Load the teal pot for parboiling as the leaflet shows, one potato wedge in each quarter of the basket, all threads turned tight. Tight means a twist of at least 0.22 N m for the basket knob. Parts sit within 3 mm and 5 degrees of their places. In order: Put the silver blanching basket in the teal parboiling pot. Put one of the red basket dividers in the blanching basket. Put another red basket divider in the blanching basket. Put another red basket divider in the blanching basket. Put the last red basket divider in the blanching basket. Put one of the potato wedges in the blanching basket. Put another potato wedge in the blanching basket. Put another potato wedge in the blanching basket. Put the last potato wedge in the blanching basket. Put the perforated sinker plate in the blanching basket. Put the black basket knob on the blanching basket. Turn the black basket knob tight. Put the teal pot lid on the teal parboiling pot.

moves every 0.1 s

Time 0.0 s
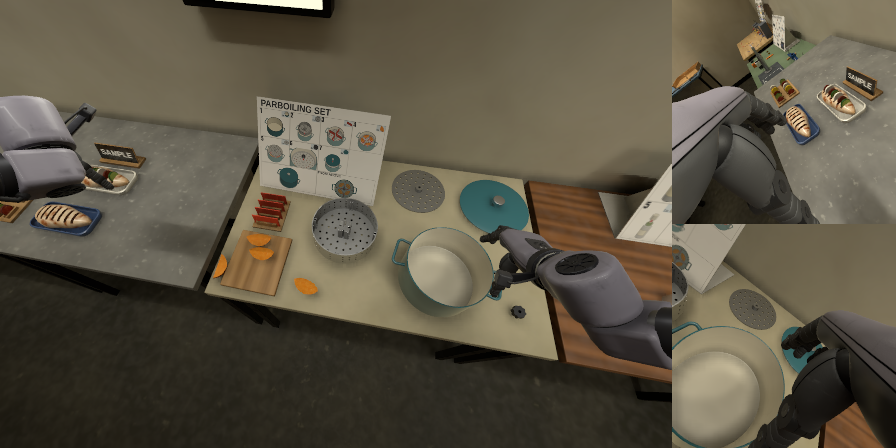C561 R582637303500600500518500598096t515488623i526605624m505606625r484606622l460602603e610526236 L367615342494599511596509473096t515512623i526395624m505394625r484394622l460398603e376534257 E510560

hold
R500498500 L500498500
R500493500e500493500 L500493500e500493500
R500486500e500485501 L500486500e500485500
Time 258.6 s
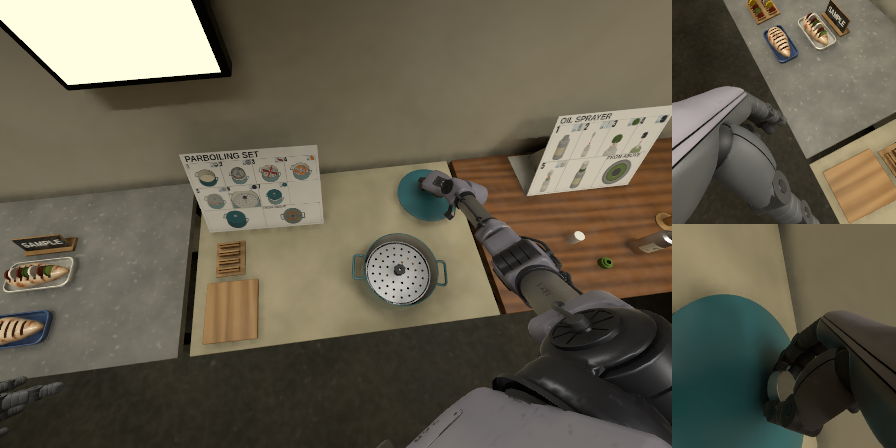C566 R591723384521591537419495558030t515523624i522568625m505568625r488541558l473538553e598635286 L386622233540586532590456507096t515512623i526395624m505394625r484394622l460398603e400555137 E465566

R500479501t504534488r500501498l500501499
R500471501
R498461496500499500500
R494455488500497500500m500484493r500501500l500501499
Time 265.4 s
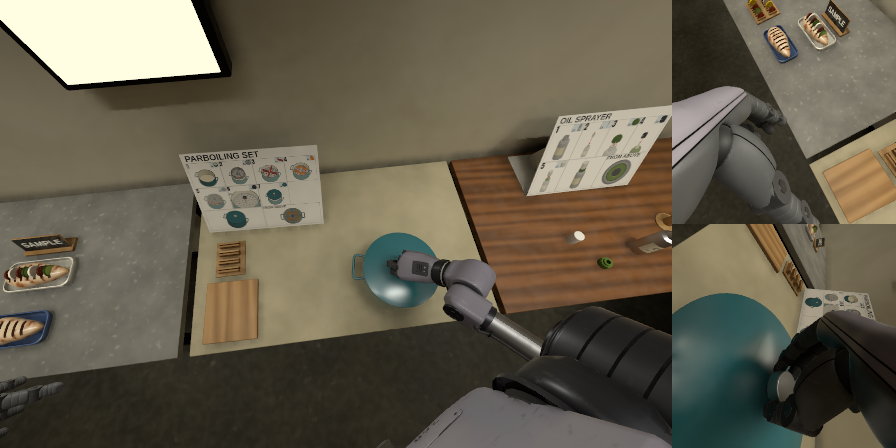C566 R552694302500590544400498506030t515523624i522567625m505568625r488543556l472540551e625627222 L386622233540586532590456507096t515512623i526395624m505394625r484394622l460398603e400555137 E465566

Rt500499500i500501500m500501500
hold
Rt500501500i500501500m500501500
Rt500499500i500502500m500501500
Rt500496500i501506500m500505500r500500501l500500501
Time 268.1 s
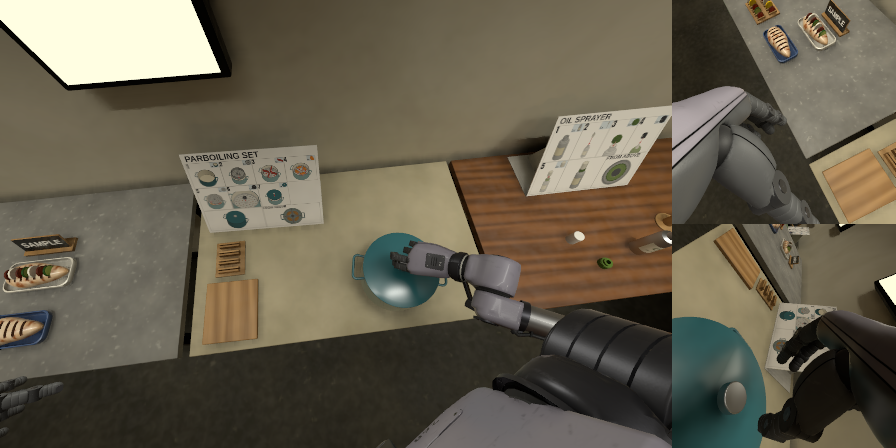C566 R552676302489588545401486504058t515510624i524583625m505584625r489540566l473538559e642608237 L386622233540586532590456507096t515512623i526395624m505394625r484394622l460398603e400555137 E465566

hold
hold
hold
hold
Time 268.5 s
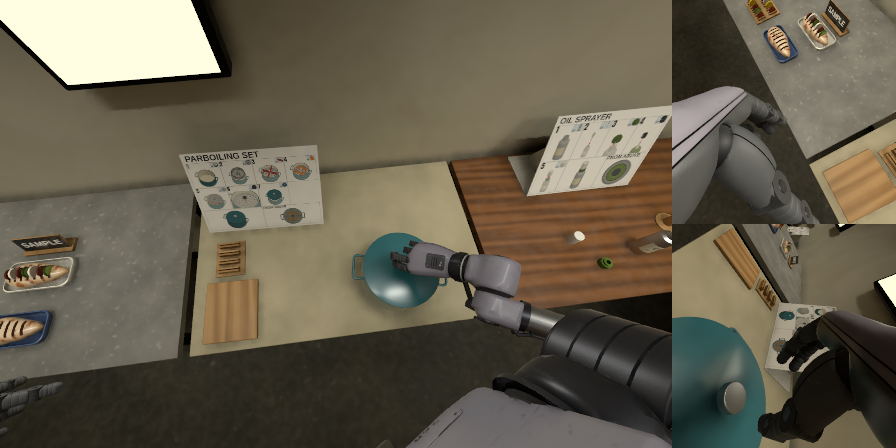C566 R552676302489588546401486504058t515510624i524583625m505584625r489540566l473538559e642608237 L386622233540586532590456507096t515512623i526395624m505394625r484394622l460398603e400555137 E465566

hold
hold
hold
hold
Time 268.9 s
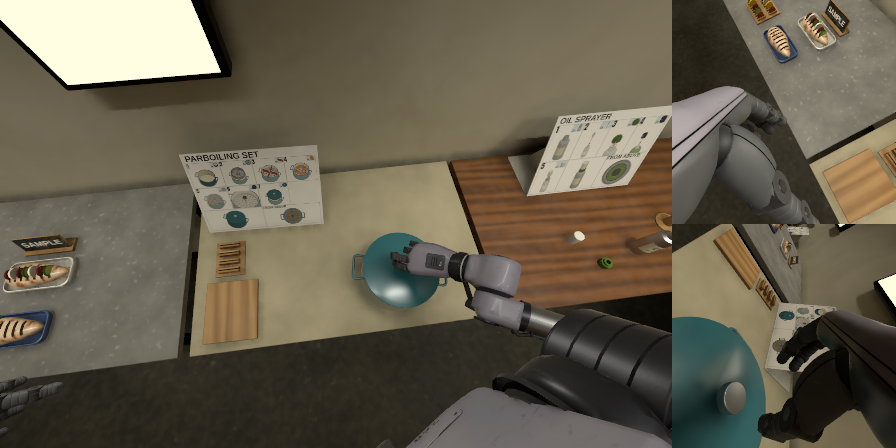C566 R552676302489588546401486504058t515510624i524583625m505584625r489540566l473538559e642608237 L386622233540586532590456507096t515512623i526395624m505394625r484394622l460398603e400555137 E465566

done
